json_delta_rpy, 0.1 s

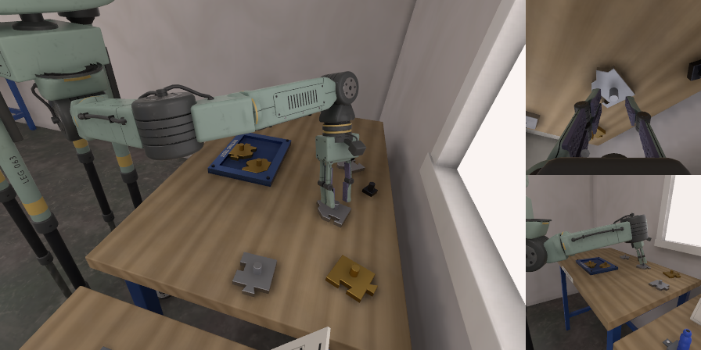R 814 204 51, 27 -24 -93, 66 75 0, 40. Base. Camera 892 -337 461, -38 73 -57, 87 49 5

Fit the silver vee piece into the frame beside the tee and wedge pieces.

{"arm": {"position": {"x": 0.7, "y": -0.8, "z": -2.6}, "grip": 0.25}}
